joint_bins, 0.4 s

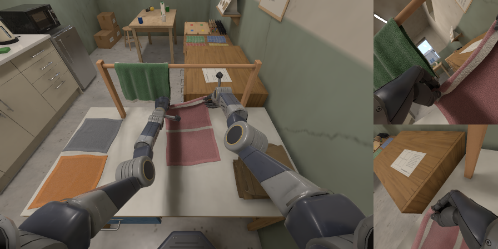R joints -6 72 35 5 -33 -34 91, 824 -116 970, 51 64 -57, 44 -76 -47, 0, tips 15 43 124, 22 53 126, 3 48 126, -12 47 122, -28 49 109. L joints -12 52 26 20 -30 8 7, 814 118 933, 66 -4 -75, -75 5 -66, 0, tips 13 -37 123, 22 -50 126, 3 -51 126, -12 -47 121, -28 -49 109. Torso joints 675. Base. Head 0 48. Camera 115 0 1535, 67 0 -75, 0 -100 0

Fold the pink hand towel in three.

120 116 135 154 137 115 114 0 128 128 128 128 128 128 128 128 128 128 128 128 128 128 128 123 121 128 141 130 119 130 1 128 128 128 128 128 128 128 128 128 128 128 128 128 128 128 128 128 128 128 128 128
